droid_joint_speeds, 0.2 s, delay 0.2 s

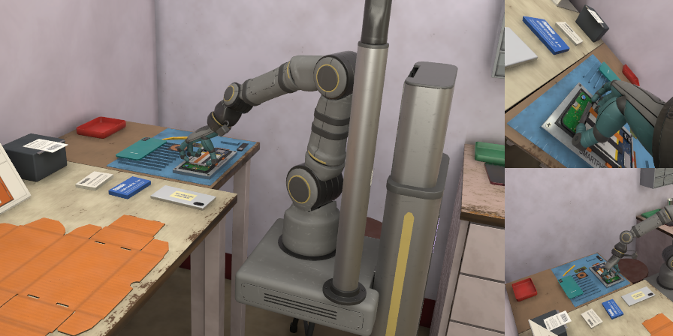R joints 25 -17 2 135 31 32 -45, 392 -74 17, -1 3 -100, 100 2 -1, 32, tips 13 9 91, 13 70 91, 6 37 62. Torso joints 340. Base. Camera -214 1134 581, 32 -86 -39, -93 -36 3

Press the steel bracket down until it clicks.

[0.00, 0.00, 0.00, 0.00, 0.00, 0.00, 0.00, 0.60, 0.000, 0.000, 0.000, 0.000, 0.000, 0.000, 0.000, 0.000, 0.000, 0.000, 0.000, 0.000, 0.00]
